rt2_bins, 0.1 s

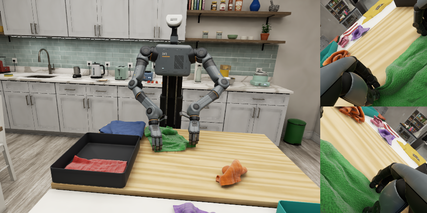R 613 -58 798, 2 1 -100, 96 28 2, 42, tips 17 18 124, 26 76 125, 6 76 125, -15 77 121. L 568 152 823, 0 2 -100, -100 -1 0, 1, tips 16 -40 123, 24 -57 125, 6 -58 125, -13 -51 121. Base. Camera 1736 33 1388, -96 -7 -28, -8 100 3

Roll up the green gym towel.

0 128 128 128 128 128 128 129 128 131 128 128 127 128 128 128 128 128 126 128 128 128 128 128 128 128 255 128 128 128 128 128 128 128 128 128 128 128 128 128 128 128
